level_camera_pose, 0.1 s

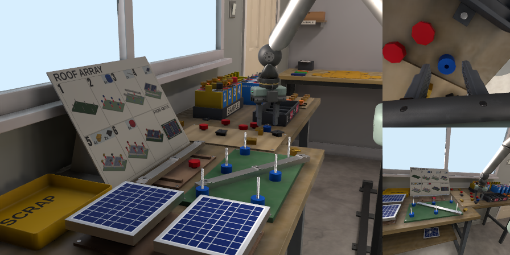R 257 343 1360, 0 100 0, 98 0 19, 46. Base. Camera 1197, 0 26 97, 100 1 0
R564586590500600500598500519046 B500500500

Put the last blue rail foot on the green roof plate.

R564589590500600500598500519046
